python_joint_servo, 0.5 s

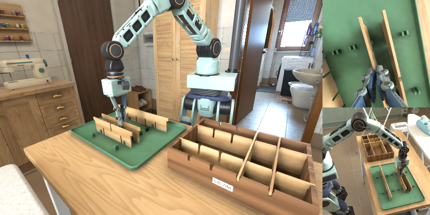R joints 22 49 -3 81 3 50 -105, 567 -233 75, 0 0 -100, 98 -19 0, 4. Torso joints 403. Base. Camera 1035 201 364, -83 -43 -36, -45 89 -4
arm.servo_j([0.379, 0.856, -0.052, 1.410, 0.057, 0.877, -1.825])
arm.gripper.move(0.004)
torso.move(0.403)
base.move(0.000, 0.000, 0.000)

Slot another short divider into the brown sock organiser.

arm.servo_j([0.352, 0.729, -0.059, 1.390, 0.052, 1.027, -1.754])
arm.gripper.move(0.000)
